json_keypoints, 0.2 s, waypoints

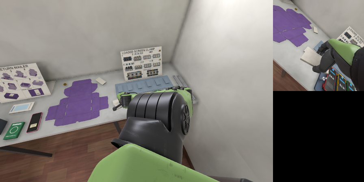R 330 -403 136, 2 -5 -100, 74 -67 5, 50, tips 15 14 124, 23 78 126, 7 78 125, -10 43 56. Base. Head -68 53. Camera 78 -70 816, 23 -56 -79, -93 -37 0
{"arm": {"points": [327.4, -397.3, 256.0, 304.2, -379.4, 134.5, 355.4, -426.3, 137.7], "thumb": [14.9, 13.9, 124.1], "index": [23.5, 78.4, 125.6], "middle": [6.7, 78.5, 125.2], "ring": [-9.9, 43.0, 55.8]}, "base": [0.0, 0.0, 0.000], "head": [-1.191, 0.918]}

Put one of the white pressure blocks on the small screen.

{"arm": {"points": [311.1, -430.7, 232.9, 292.3, -431.2, 111.3, 344.9, -447.1, 115.7], "thumb": [16.0, 25.3, 123.4], "index": [22.9, 72.4, 125.0], "middle": [6.6, 72.5, 124.1], "ring": [-9.9, 43.1, 55.7]}, "head": [-1.188, 0.918]}
